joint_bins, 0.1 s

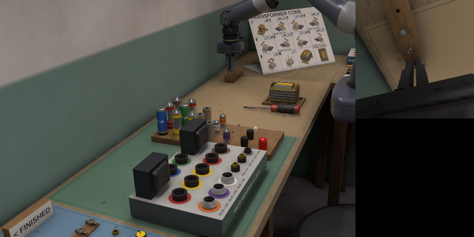R joints 21 68 44 0 68 69, 650 -223 860, 1 0 -100, -100 0 -1, 8. Torso joints 516. Base. Camera 28 1426 1329, 45 -81 -37, -89 -46 -7

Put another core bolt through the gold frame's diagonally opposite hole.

128 124 128 128 132 128 0 128 128 128 128
